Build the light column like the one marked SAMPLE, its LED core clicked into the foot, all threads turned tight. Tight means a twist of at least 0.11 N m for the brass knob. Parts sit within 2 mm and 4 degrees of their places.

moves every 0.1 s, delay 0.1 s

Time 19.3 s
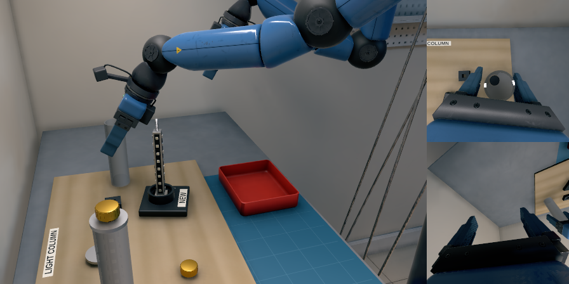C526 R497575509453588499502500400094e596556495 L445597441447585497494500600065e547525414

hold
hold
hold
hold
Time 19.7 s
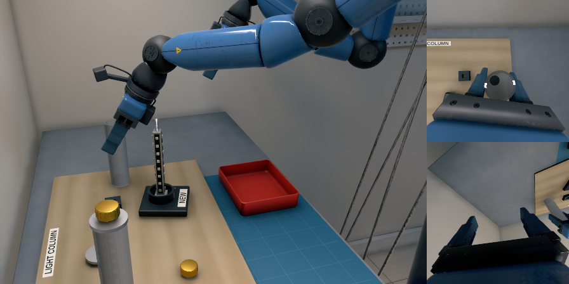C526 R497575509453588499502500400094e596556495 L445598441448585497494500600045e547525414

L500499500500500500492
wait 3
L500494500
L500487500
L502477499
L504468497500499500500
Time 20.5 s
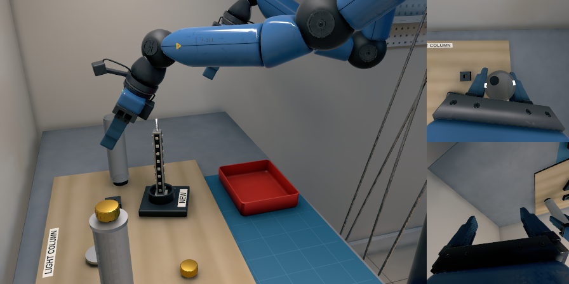C526 R497575509453588499502500400094e596556495 L445594441448585497494500600045e548526413

L508462493500497500500
L513459488499495500500
L517457485499495500500
L519456483500494500500
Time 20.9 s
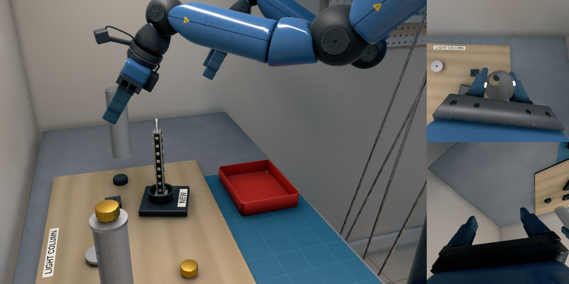C526 R497575509453588499502500400094e596556495 L449579438448585495490500600045e553532411

L519457482500494500500
L519457483500494500500
L519457483500494500500
L519458482499493500500
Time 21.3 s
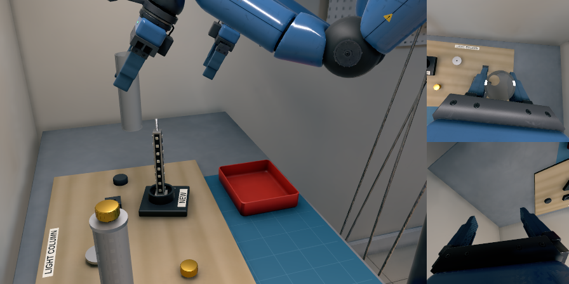C526 R497575509453588499502500400094e596556495 L458557430448585490481499598045e558536409

L520463481499493500500
L521472480500494500500
L521487481500495500500
L518501483500496499500
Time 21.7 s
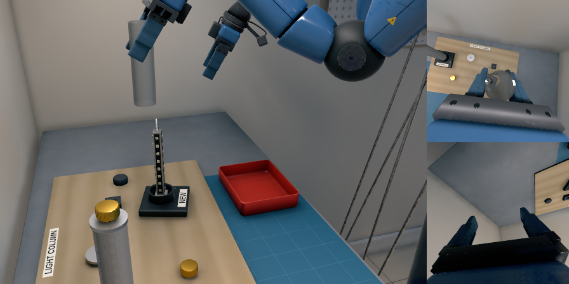C526 R497575509453588499502500400094e596556495 L467543422448584485472499596045e559538407

L511508489
L504508496
L500505500
hold
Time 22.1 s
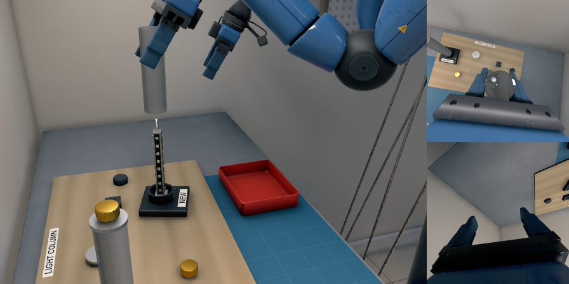C526 R498575509453588499502500400094e596556495 L472545418449585484470500595045e563541405

hold
hold
hold
L501504499
L501510500
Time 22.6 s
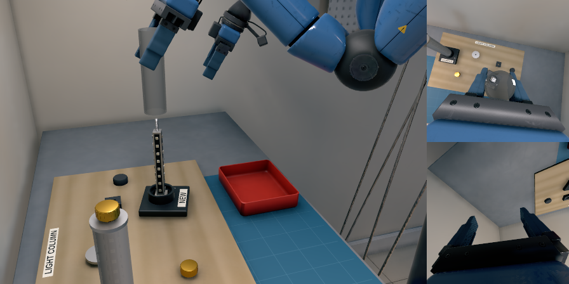C526 R498575509453588499502500400094e596556495 L472546418449585484470500595045e563541405

L501518500
L500525500
L500530500
L501533500
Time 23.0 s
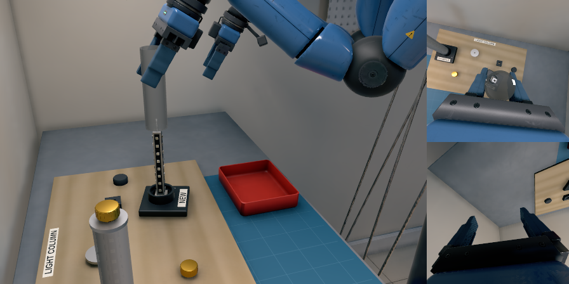C526 R497575509453588499502500400094e596556495 L472555418450585484470500595045e566543404

L501533500
L500533500
L500533500
L500532500
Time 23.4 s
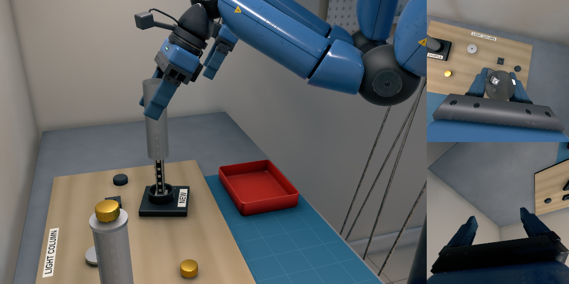C526 R498575509453588499502500400094e596556495 L472571418450585484470500595045e572546402

L501527500
L501521500
L500518500
L500516500
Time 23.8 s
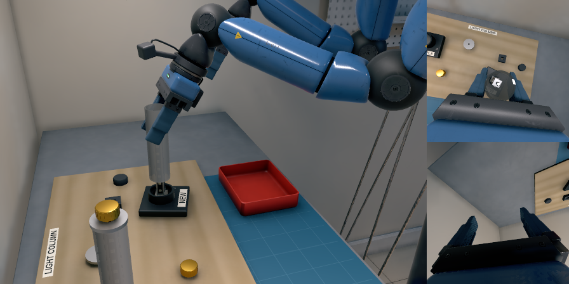C526 R497575509453588499502500400094e596556495 L472582418450585484470500595045e575548401

L501512500
L501508500
L501504500
hold
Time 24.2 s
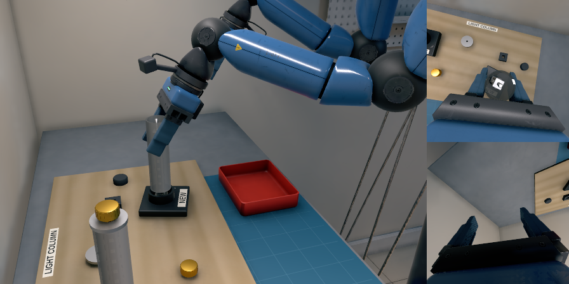C526 R497575509453588499502500400094e596556495 L472587418450585484470500595045e576548400

L500499500
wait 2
L500500500
L500501500
L500502500
L500504500
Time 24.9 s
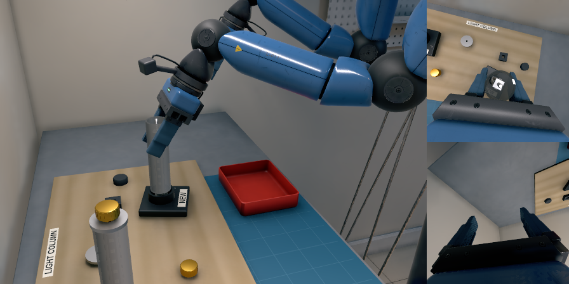C526 R497575509453588499502500400094e596556495 L472588418449585484470500595045e576548400

L500505500
L500505500
L500505500
L500505500
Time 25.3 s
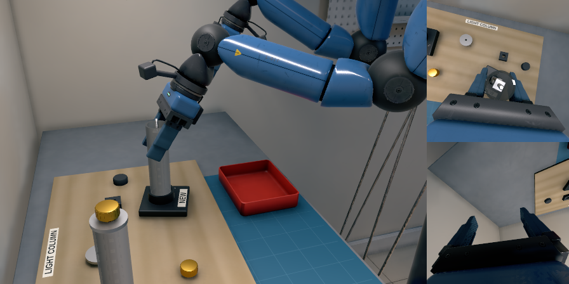C526 R498575509453588499502500400094e596556495 L472590418450585484470500595045e576548400

L500503500
hold
hold
L500503500501500499521
hold
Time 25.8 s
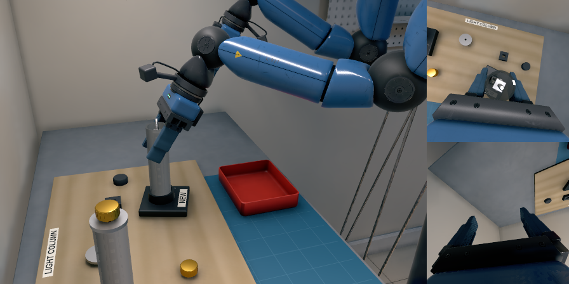C526 R498575509453588499502500400094e596556495 L471591418449585484470500595045e576548400

L501503500500500500500
hold
hold
hold
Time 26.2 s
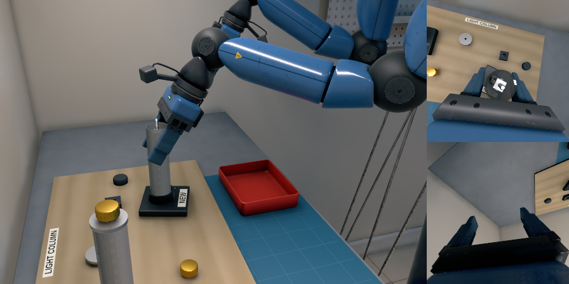C526 R498575509453588499502500400094e596556495 L472591418450585484470500595062e576548400

L500499500
hold
hold
hold
L503495501
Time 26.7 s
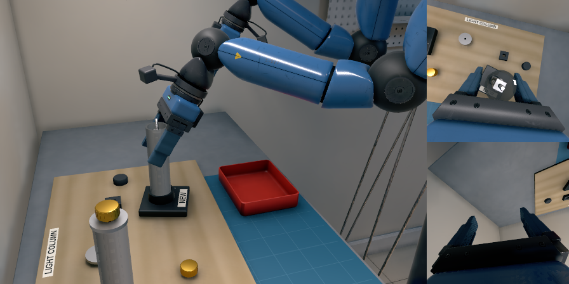C526 R498575509453588499502500400094e596556495 L472591418450585484470499595066e576548400

L507488502
L512479504
L516472505
L518468505
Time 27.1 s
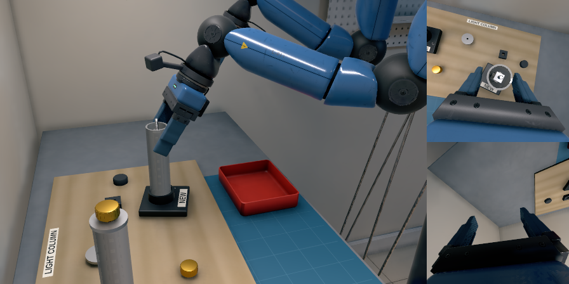C526 R497575509453588499502500400094e596556495 L475584420449585485470499595066e578549400

L516467502
L504469490500499500500
L490474477500498499500
L479479466500498499500
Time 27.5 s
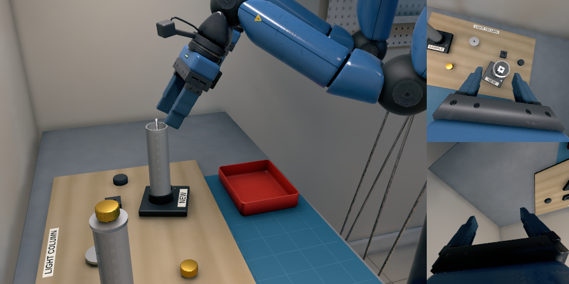C526 R498575509453588499502500400094e596556495 L479571417449585484469499595066e579550400

L474487461500498500500
L473502460500497500500
L475516462499497500497
L480530469499497501500
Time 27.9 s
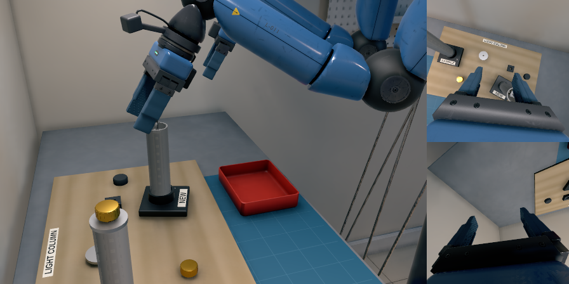C526 R497575509453588499502500400094e596556495 L468568400451585482465499594066e571547396

L484539476500497501500
L485543479
L486544479500498500500
L486545479499498500500
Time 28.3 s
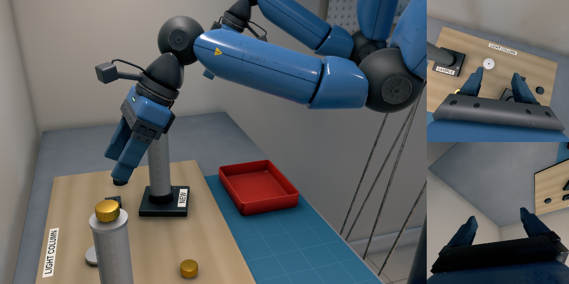C526 R498575509453588499502500400094e596556495 L461585389452585480462500592063e568546393

L486545480499498501500
L488540483500498501500
L490535486
L492529491
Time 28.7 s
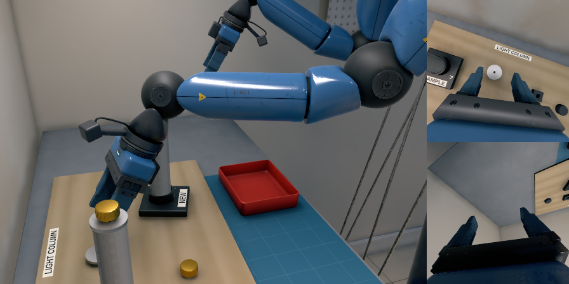C526 R497575509453588499502500400094e596556495 L455604380452585478459500591063e563543390

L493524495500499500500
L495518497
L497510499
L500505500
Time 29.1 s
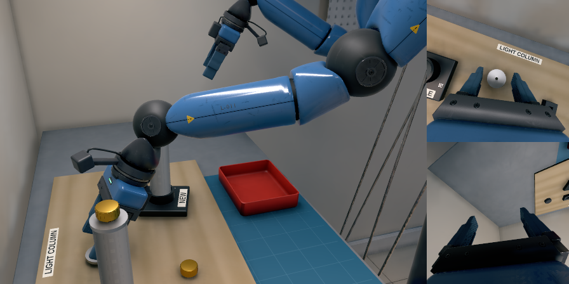C526 R497575509453588499502500400094e596556495 L452614378453585478458500591063e556538389

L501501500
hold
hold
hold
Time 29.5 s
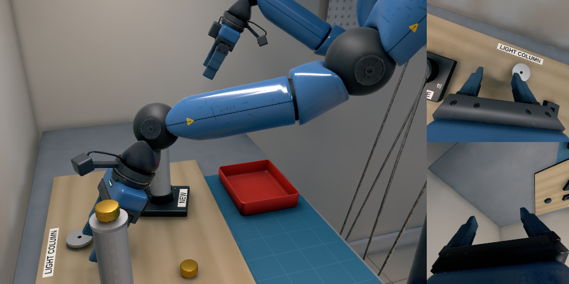C526 R498575509453588499502500400094e596556495 L452614378452585478458500591063e555538389

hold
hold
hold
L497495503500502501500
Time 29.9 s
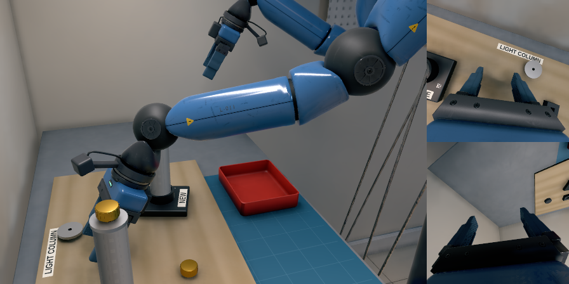C526 R497575509453588499502500400094e596556495 L452614378452585478458500591063e555538389

L493488508500504502500
L488478514499507502500
L484471519499510502500
L484470520499510503500
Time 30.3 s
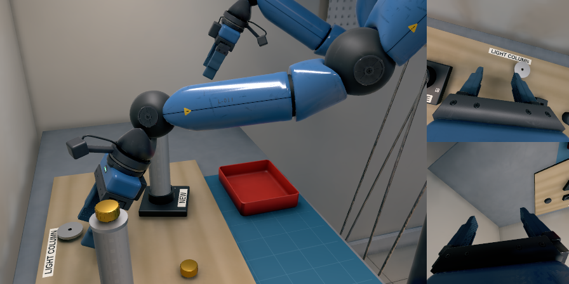C526 R498575509453588499502500400094e596556495 L448607382448584481466500594063e555538390

L487475517499509502500
L491482511500506501500
L494488506500504501500
L497495503500502501500
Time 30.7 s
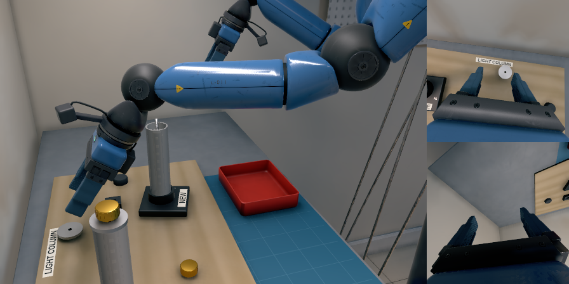C526 R497575509453588499502500400094e596556495 L443598389445582487477500597063e554537391

hold
hold
R500500500
R500505500e500505500 L500505500e500505500
R500513500e500513500 L500513500e500513500
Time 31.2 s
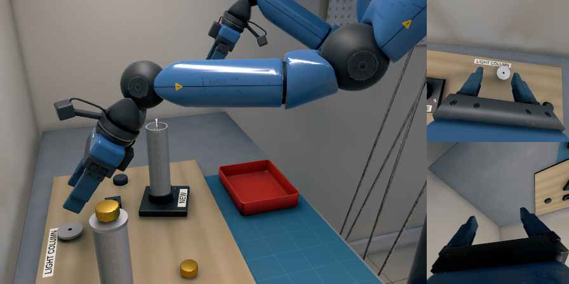C526 R497575509453588499502500400094e596556495 L442597389444582487478500598063e554537391

R500518500e500519500 L500519500e500519500
R500519500e500521500 L500520500e501521500
R500516500e499518500 L500516500e501518500
R500508500e499510500 L501508500e501510500
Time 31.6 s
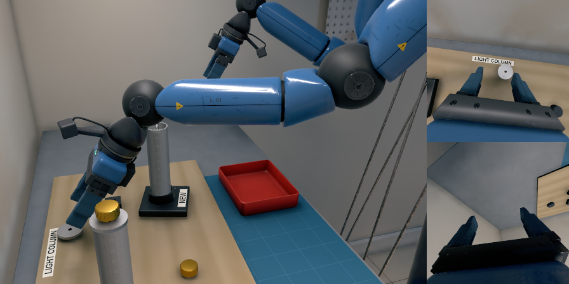C526 R497583509453588499502500400094e597563495 L442606389444582487478500598063e554544392

hold
hold
hold
hold
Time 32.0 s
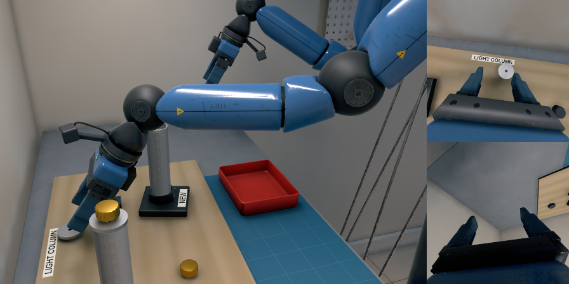C526 R497584509453588499502500400094e596565495 L442607389444582487478500598063e554546392

L497497501
L495493503
L493487507
L491484509500501500500
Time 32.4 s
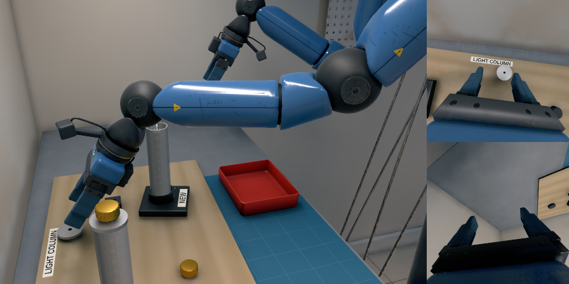C526 R497584509453588499502500400094e596565495 L441605390444582487478500598063e553546392

L490483509
L492486508
L494490505
L496493503
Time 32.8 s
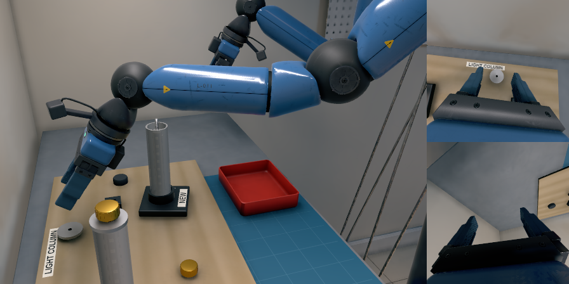C526 R497584509453588499502500400094e596565495 L437598394444582488479500598063e549542393

hold
L500499500500501500500
hold
hold
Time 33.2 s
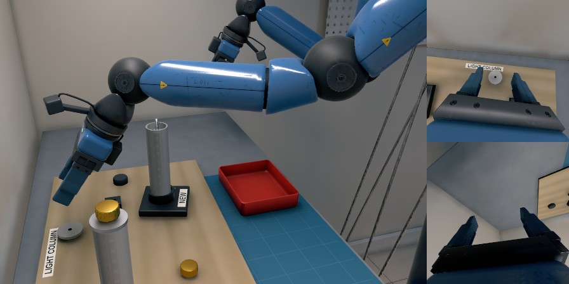C526 R497584509453588499502500400094e596565495 L436597395444582488480500598063e548541394

R500501500
R500505500e500506500 L500505500e500505500
R501513500e500514500 L500513500e500514500
R501519500e500520500 L500519500e500520500
R500520500e500521500 L500520500e500521500
